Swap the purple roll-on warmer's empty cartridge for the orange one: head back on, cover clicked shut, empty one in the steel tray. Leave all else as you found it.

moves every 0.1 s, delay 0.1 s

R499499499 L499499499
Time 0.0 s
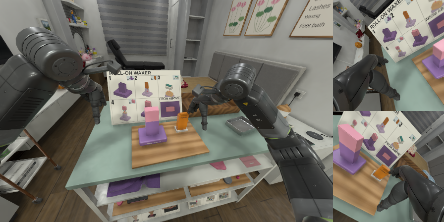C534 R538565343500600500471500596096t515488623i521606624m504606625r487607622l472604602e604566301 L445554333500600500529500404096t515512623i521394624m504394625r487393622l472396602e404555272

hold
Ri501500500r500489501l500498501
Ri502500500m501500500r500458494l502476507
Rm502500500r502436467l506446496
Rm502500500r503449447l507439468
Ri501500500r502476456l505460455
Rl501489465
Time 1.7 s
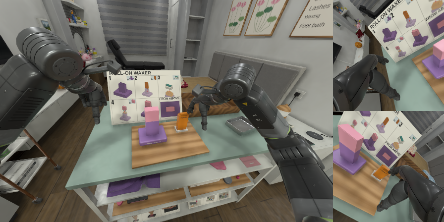C534 R538565343500600500471500596096t515488623i524605624m506606625r490540566l479539560e604566301 L445554333500600500529500404096t515512623i524395624m506394625r490461572l478462570e404555272

R500498498i500498501 Li500502501r500499495l501500494
R506492501t500506501i500491501m500494500e505493498 L505494500t500494501i500509501m500506500e502493502
R515483506500501500500t500511501i500486501m500488500e512481494 L514486502t500489501i500514501m500512500e507482504
R524474511500502500500t500511501i500488500m500488500e517471490 L528483506500501500500t500489501i500512500m500512500e513471507
R529469513501503500500t500512500i500490499m500488500e517469489 L541486510501502500500t500487500i500510499m500512500e520464509
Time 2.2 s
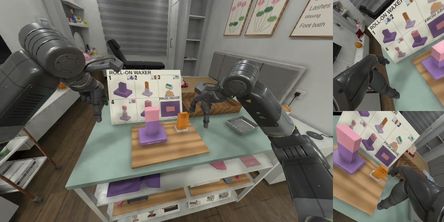C534 R542561345500600499471501596085t515496624i524594626m506598625r490540566l479539560e609559299 L449551334500600500529500404085t515504624i524406626m506402625r490460566l479461559e407548273

R526472512501503500500t500513500i500489500m500488500e511478492 L549492513t500487500i500511500m500512500e523463509
R519478509t500513500i500488500m500488500 L551495515500502500500t500487500i500512500m500512500e528462508
R510487505500501500500t500513500i500487500m500488500 L551497515t500488500i500506500m500512500e533462507
R504493501t500511500i500495500m500488500 L552497514501501499500t500496500i500505500m500505500e537465506
Rt500508500i500495500m500495500 L549499513501501499500t500497500m500504500e538475506
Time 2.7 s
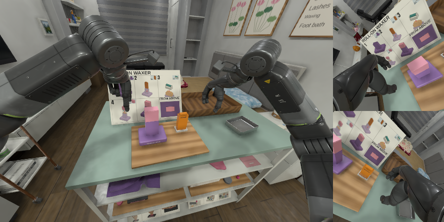C534 R552551350500600500475500597049t515514624i524576625m506580625r490540566l479539560e611552297 L473548342499600499526499404050t515486624i524421625m506420625r490460566l479461559e422529277

Rt500502500m500495500 L543502511t500501500i500501500m500501500e537486507
Rt500498500i500499500m500499500 L531507508501501500500t500491499i500504500m500505499r500500498l500500499e526499506
Rt500507499i500496500m500494499r500500499l500500499 L516511504501501500500t500498500i500501500m501501500r500501500l500499500
Rt500502500i500499500m500499500 L505510501t500494499i500504499m500504499r500500499
Rt500507499i500496499m500496499 Lt500502500i500499500m500499500r500500501l500500501
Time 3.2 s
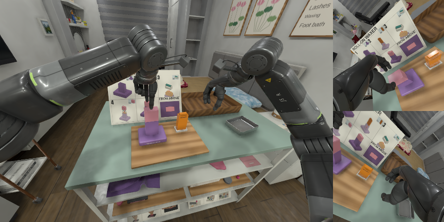C534 R552551350500600500475500597036t515521624i524572625m506572625r490540566l479539560e610552297 L489551346499600500525500403042t515481624i524425625m506424625r490460566l479461559e432527279

R499499499t500498500i500501500m500502500
hold
L500499498i500499500
hold
hold
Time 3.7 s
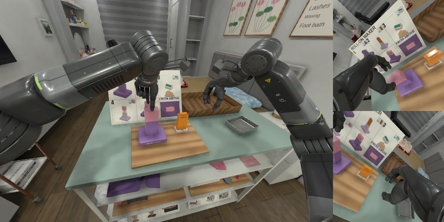C534 R552551350500600500475500597037t515521624i524572625m506573625r490540566l479539559e611552297 L490552346500600500525500403044t515482624i524424625m506424625r490460566l478461560e433528280

R499498498 L498498498
R498497497 L498498497
hold
hold
hold
L499509499
